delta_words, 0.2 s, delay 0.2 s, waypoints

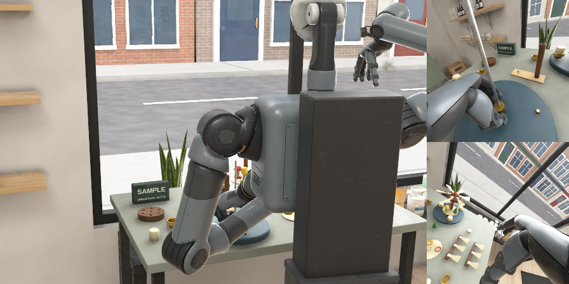R 484 216 1698, 0 100 0, -17 0 99, 96, tips 17 -13 122, 29 106 123, 6 107 125, -18 107 121. L 66 626 1561, 13 90 41, 96 -1 -29, 33, tips 16 -22 124, 26 -71 124, 6 -71 124, -13 -40 67. Base. Camera 670, 0 24 97, 100 -1 0

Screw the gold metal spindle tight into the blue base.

R right 0t500500500 L right 2 up 1 ccw 17 close 1t500500500i500500500r500500500 B500500500
